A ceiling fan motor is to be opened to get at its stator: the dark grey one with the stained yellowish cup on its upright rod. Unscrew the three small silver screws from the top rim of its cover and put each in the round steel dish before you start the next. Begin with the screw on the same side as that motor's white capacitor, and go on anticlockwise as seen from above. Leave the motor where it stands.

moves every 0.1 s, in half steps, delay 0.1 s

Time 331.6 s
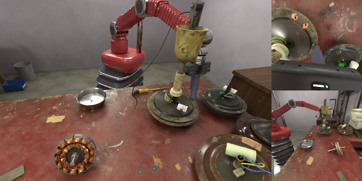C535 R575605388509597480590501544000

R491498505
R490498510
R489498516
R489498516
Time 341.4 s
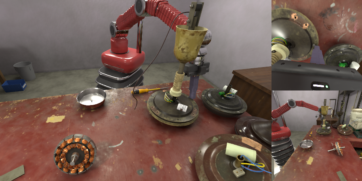C535 R574605389510597480590500544000

R489498516
R496498513
R503498507
R511498494
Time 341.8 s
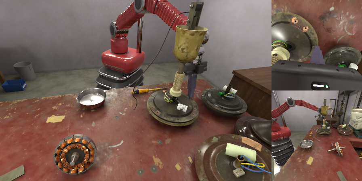C535 R573605391510597480590500544000

R514498480
R505498481
R496498489
R491496503
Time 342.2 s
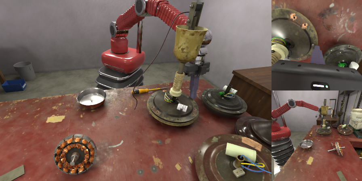C535 R575605388509598480590501544000

R492498513
R491496517
R491498517
R498496512
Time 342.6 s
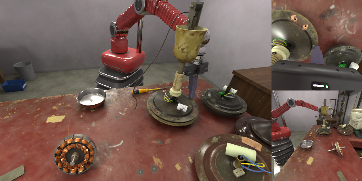C535 R574605390509597480590500544000

R505496509
R505492505
R504486501
R506486491
